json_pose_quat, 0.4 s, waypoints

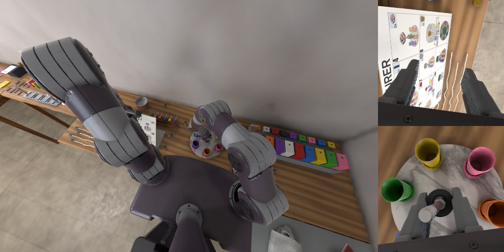R 398 -5 120, 25 -42 -88, -86 -51 0, 33. L 234 413 328, 0 0 -100, -100 8 0, 62. Base. Camera 4 22 919, 47 14 -87, 29 -96 0
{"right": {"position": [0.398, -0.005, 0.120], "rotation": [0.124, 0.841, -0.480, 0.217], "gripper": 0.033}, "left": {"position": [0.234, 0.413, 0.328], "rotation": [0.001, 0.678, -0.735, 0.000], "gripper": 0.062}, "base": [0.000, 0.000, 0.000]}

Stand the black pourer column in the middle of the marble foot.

{"right": {"position": [0.398, -0.004, 0.108], "gripper": 0.054}, "left": {"position": [0.235, 0.413, 0.328]}}
